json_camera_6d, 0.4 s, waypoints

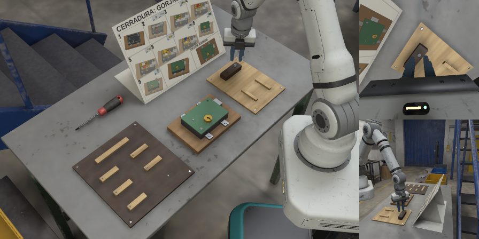R 213 -234 1535, 0 62 78, 100 5 -4, 20. Base. Camera 1124, 0 -62 -78
{"arm": {"position": [0.213, -0.234, 1.535], "rotation": [0.064, -0.782, 0.621, 0.998, 0.051, -0.038], "gripper": 0.020}, "base": [0.000, 0.000, 0.000]}

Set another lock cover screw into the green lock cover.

{"arm": {"position": [0.213, -0.218, 1.556], "rotation": [0.067, -0.782, 0.620, 0.998, 0.054, -0.040], "gripper": 0.020}, "base": [0.000, 0.000, 0.000]}
